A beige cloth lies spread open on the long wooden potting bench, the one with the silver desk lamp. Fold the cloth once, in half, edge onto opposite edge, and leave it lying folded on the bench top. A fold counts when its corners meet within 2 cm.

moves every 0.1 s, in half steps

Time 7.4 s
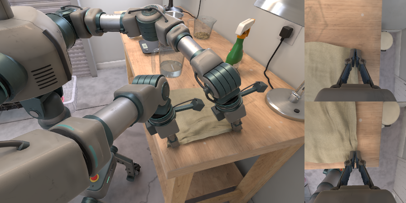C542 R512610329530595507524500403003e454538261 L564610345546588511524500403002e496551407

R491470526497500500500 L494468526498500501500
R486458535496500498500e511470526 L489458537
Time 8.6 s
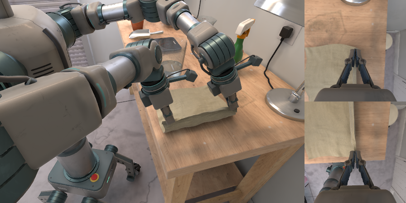C542 R508598341531595504524496403003e458529270 L561598357546588509524498403002e498540422

L500496503
R497496502497500500500 L499494506
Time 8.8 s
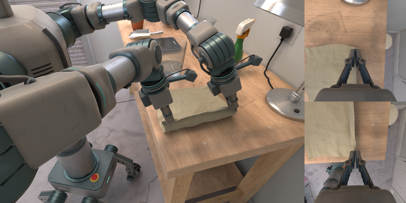C542 R508598341531595504524496403003e458529270 L561598357546588509524498403002e498540423

R495488513 L496488515
R491478529496500498500 L490478531
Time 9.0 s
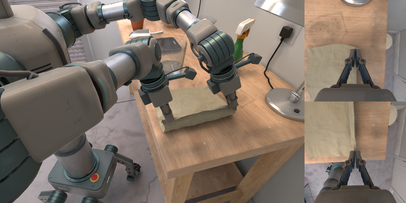C542 R508596343531595503524495403003e458528271 L561596359546588509524498403002e498540424

R485472548492500499500 L486472552497500500500
R481474563489500498500 L483474569
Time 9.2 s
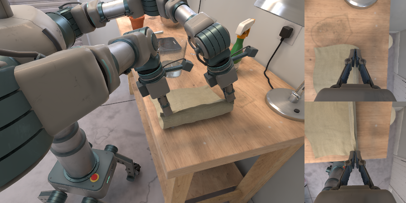C542 R506594348532595500524492403003e460525275 L559593365546588508524497403002e498537430

R481482573490500497500 L481482577494500499500
R479496574490500497500 L480494578
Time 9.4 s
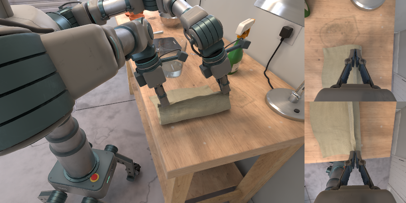C542 R505592356533594496524488404003e463523283 L557592373547588506523495403002e497536439

R478506572489500498500e526486582 L480504578497498500500
R478514569489500498500 L480514576497498500500
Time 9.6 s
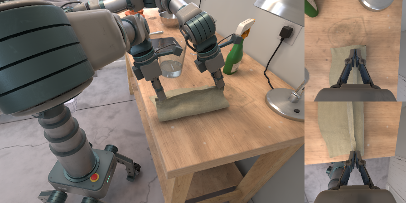C542 R503594364534594492524483404003e466521292 L555594382547588506524494403002e496536448

R480522566490500497500 L481522573497500500500
R482528562492500499500 L483526569e484510563
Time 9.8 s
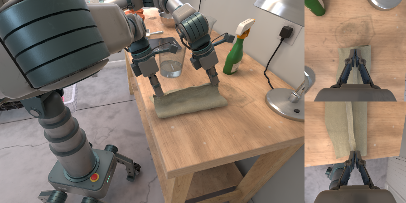C542 R501597371535593488524479405003e469521302 L553596389547588505524492403002e494537457

R481532553492500499500 L484530560498500501500
R484530543493500497500 L485530548497500500500
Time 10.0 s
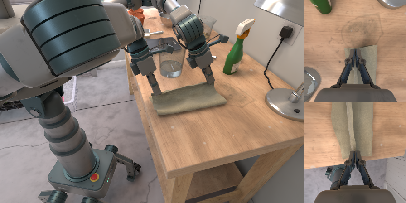C542 R500600377535592485523476406003e471522310 L552600396547588504524491403002e492538463

R488524528496500498500 L489524533
R490516514497500500500 L494516519
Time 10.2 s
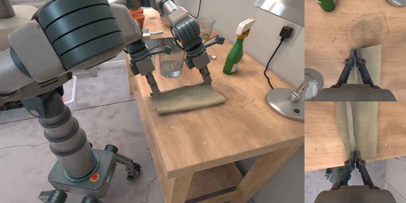C542 R499603380536592483523474406003e472523315 L551603399547588503524491403002e491540467

R493508505 L496506508
R496500498
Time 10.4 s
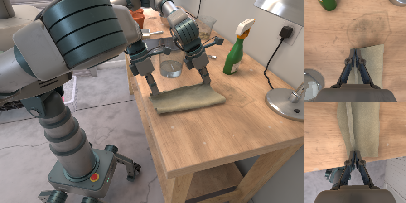C542 R499604381536592483523474406003e472524317 L551603400547588503524491403002e491540468

hold
hold
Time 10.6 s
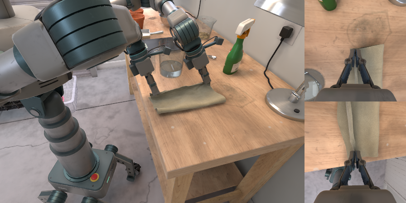C542 R499603381536592483523474406003e472524317 L551603400547588503524491403002e491540468

L499498498
R498502497 L498502501
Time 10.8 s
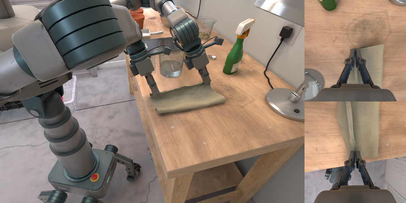C542 R499604381536592483523474406003e472524317 L551603400547588503524491403002e491540468

R497512495 L496510505
R495518493 L493518507
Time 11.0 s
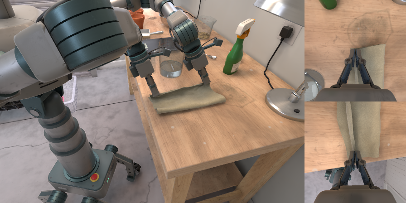C542 R499606380536592483523474406003e473524317 L550605400547588503524491403002e491541469

R498518494 L494520509
R498514494 L497514507
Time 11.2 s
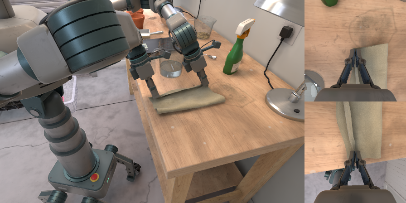C542 R499608380536592483523474406003e473526317 L550608401547588504524491403002e491542470

R497508495 L497504502
R497502495500500500524 L497500500500500500524
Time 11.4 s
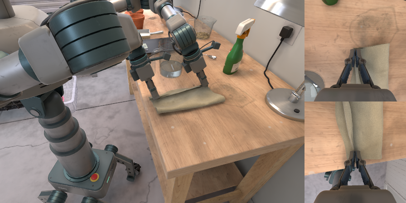C542 R499608380536592483523474406003e473526317 L550608402547588504524491403002e490543470

hold
hold
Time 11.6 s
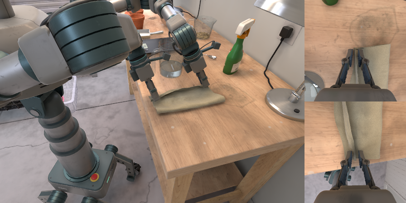C542 R499608380536592483523474406026e473526317 L550608402547588504524491403023e490543470

hold
hold
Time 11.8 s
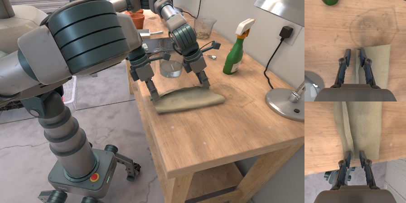C542 R499608380536592483523474406026e473526317 L550608402547588504524491403026e490543470

hold
hold
R499496498 L496494498
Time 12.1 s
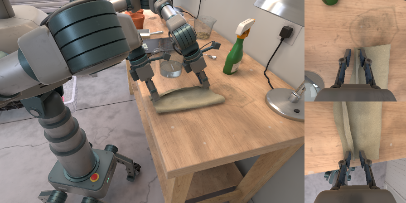C542 R499608380536592483523474406026e473526317 L550608402547588503524491403026e490543470

R497490500 L496488498
R496476498503500500500 L496474498
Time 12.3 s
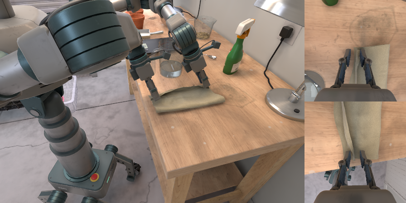C542 R498607380536592483523474406027e473526317 L550607402547588503524491403026e490542470

R493458493508500501500 L492456496503500500500
R481436484512500504500 L481432487504500499500
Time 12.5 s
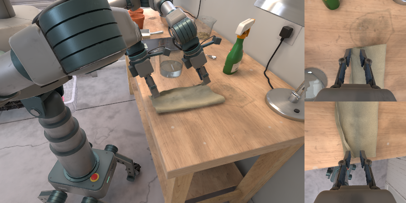C542 R498602379535593487523478405027e472524314 L549602401547588504524492403026e490541470

R468420476515500504540e476464439 L467420477506500501540
R452424468516500506540e470464430 L452424468506500501540
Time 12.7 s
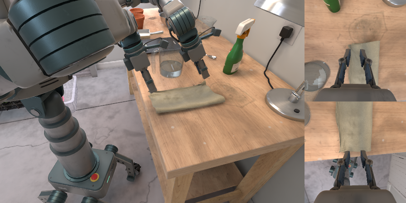C542 R494593376534594493524484404038e469520307 L545593399547588506524494403031e489536469

R447438464515500504540 L447438464506498501540
R457458467512500504540 L456458470506498501540e500468476
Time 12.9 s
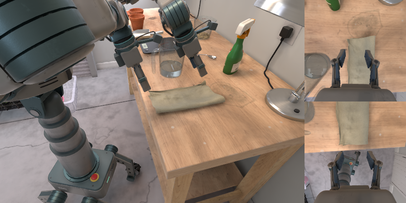C542 R488587372533594498524490404075e466516299 L539587395547588508524496403065e489532466

R471476476507500503531 L469476480504500502540
R486490490 L485490493501500502522
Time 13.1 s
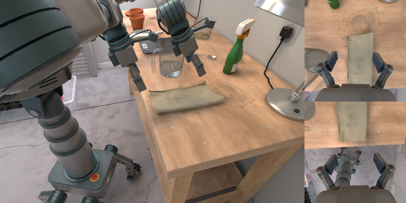C542 R485585370532595500524492403096e464515294 L536585393546588509524497403096e489529464

R494496499 L497496500
hold
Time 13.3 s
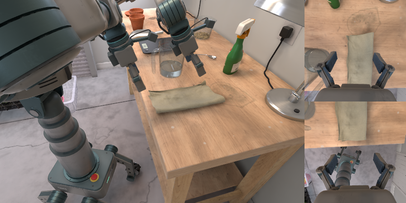C542 R485585370532595500524491403096e464515294 L537585393546588509524497403096e489529464

hold
hold
hold
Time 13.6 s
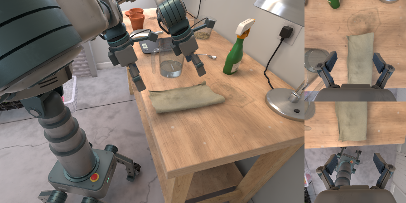C542 R485585371532595499524491403096e464515294 L537585393546588508524497403096e489529464

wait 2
R498498497 L498498497
R497498495 L498496494
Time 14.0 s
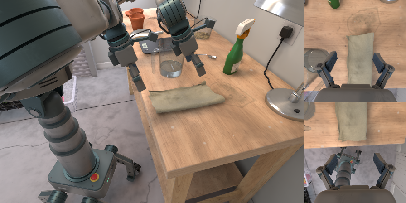C542 R485585370532595499524491403096e464515294 L537585393546588508524497403096e489529464

hold
hold
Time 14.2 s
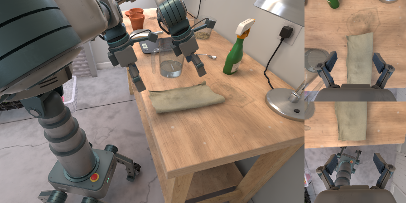C542 R485586370532595499524491403096e463515294 L537585392546588508524497403096e489529464

hold
R504502509503500500460 L505502507500500500460
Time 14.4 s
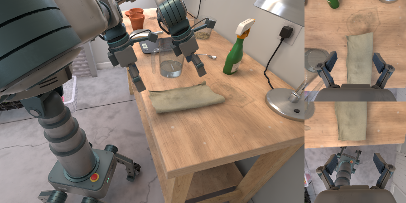C542 R485586370532595499524491403096e464515294 L537585392546588508524497403096e489529464

R512508523503500500460 L512510516502500499460
R520518535503500500460 L521520527503500500460
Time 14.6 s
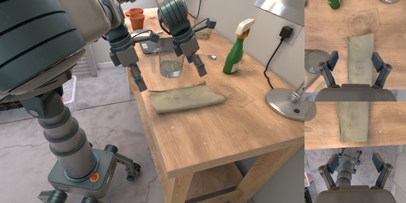C542 R487587373532595501524493403085e465516296 L538587394546588509524497403083e489530465

R525524546506500501460 L529526534503500500460
R526530550506500501460 L529530534500500500460
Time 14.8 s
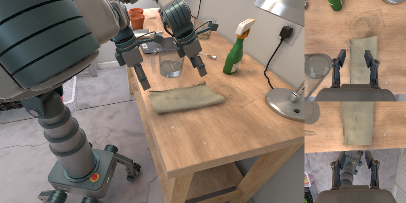C542 R490590377531595502524494403046e468519300 L542590398546588510524498403044e489532467

R524534547506500501478 L528534532500500500480
R521540539506500501500 L523538525
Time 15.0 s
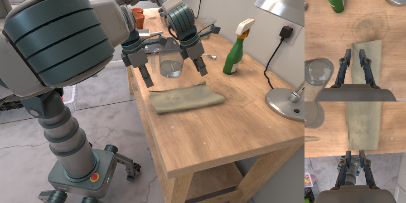C542 R493594383530595503524496403024e470522305 L545594402545589510524498403024e489535469

R516542530507500500500 L516538518502500499500
R509534516 L507532510
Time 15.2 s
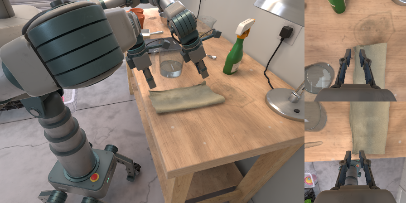C542 R495599387530595505524498403024e472526308 L547599404545589510524499403024e489537470

R500524507 L501522502502500499500
R497510500 L499508498
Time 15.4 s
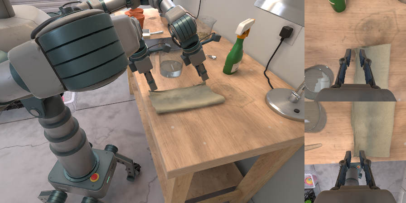C542 R496602388530595506524499403024e473527309 L548602405545588511524499403024e490539470

hold
L496496498
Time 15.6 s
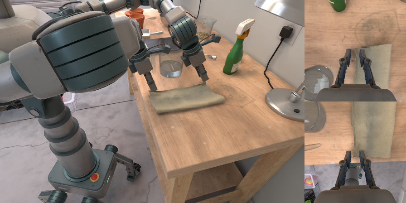C542 R496602388530595506524499403024e473528309 L548602405546588511524499403024e490539470

hold
R497500500 L500498500
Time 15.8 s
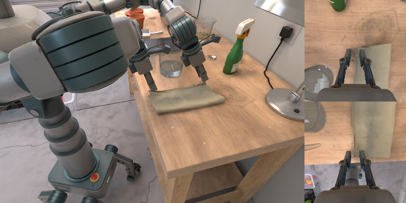C542 R496602388530595506524499403024e473528309 L548602405546588511524499403024e490539470

R493512505 L511508502
R491524509 L518520504
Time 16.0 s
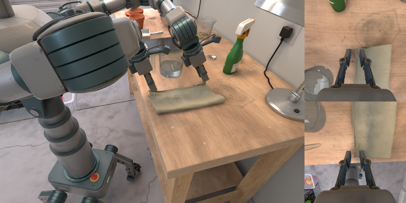C542 R495604388530595506524499403024e474528309 L549603405546588511524499403024e490540470

R495528506e506514513 L515528504
R496524501503500500490e505512507 L506528501500500500490
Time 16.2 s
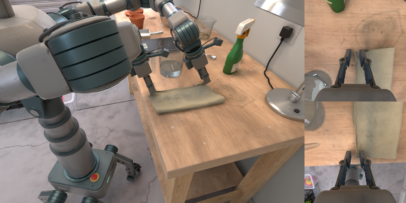C542 R495607389530595506524499403024e474530311 L551607406545588511524499403024e491541469

R497514495 L500516497
R498502494500498500476 L498502494500500500479
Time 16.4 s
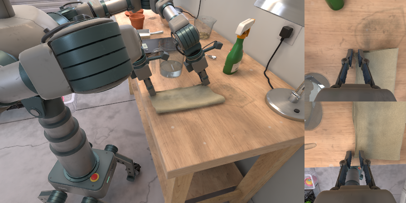C542 R495609389530595507524500403016e475530311 L552609406545588511524499403014e491542469

R500496493 L497496492
R499496491 L498496494
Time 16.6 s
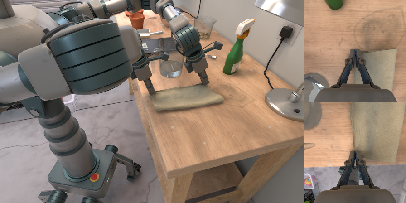C542 R495609388530595507525499403002e475530310 L552609405545589511524499403002e491542468

L499496496
hold
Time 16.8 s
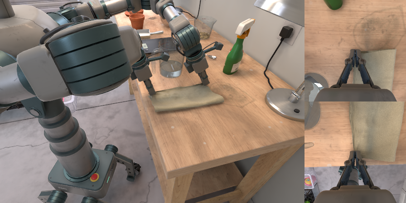C542 R495609388530595507525499403002e475530310 L552609405545589511524499403002e491543468

R499498498 L498496497
R499496498 L498494497
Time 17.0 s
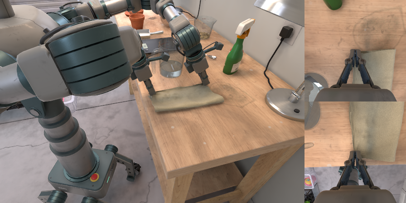C542 R495609388530595507525499403002e475530310 L552609404545589511524499403002e492542468

R499484496497502500500 L498484497499500498500
R500470493493502497500 L500470493496500498500
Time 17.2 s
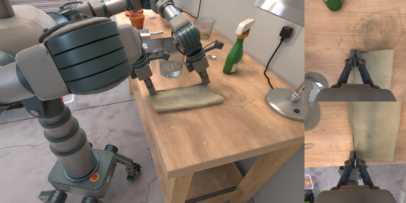C542 R496607387530595505524498403002e474530310 L552607404546588510524498403002e491542468

R499456488489500495500 L502454486492500499500e496484501
R500450483485500496500 L503448480489500498500e496482498
